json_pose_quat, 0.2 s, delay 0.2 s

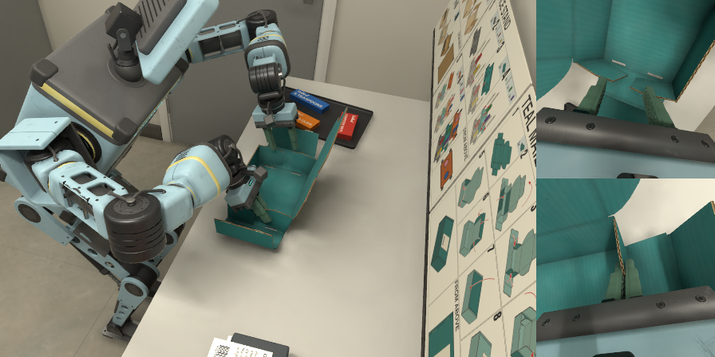R 530 -115 49, 60 -2 -80, -4 -100 -1, 3. L 512 122 90, 30 -1 -95, -95 4 -30, 55. Base. Camera 703 -868 893, -17 71 -68, 96 26 4
{"right": {"position": [0.530, -0.115, 0.049], "rotation": [0.004, 0.949, -0.022, 0.315], "gripper": 0.003}, "left": {"position": [0.512, 0.122, 0.090], "rotation": [0.107, -0.684, 0.713, -0.108], "gripper": 0.055}, "base": [0.000, 0.000, 0.000]}

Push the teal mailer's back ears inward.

{"right": {"position": [0.531, -0.116, 0.031], "rotation": [-0.001, 0.956, -0.018, 0.292]}, "left": {"position": [0.518, 0.122, 0.077], "rotation": [0.011, -0.693, 0.721, -0.014], "gripper": 0.056}}
